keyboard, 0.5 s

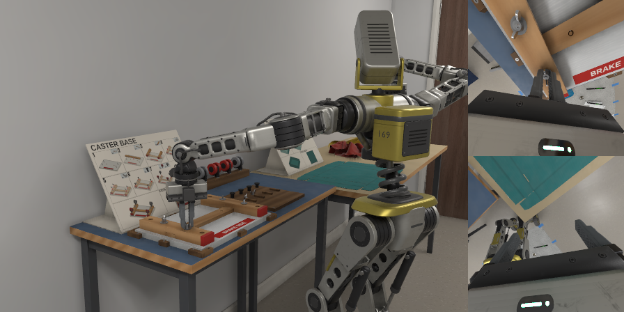R 693 188 1976, 0 100 0, 84 0 54, 110. L -134 442 1245, 0 100 0, 96 0 28, 12. Base. Camera 506, 0 19 98, 100 0 0

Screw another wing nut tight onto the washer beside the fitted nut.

L> e35 x12
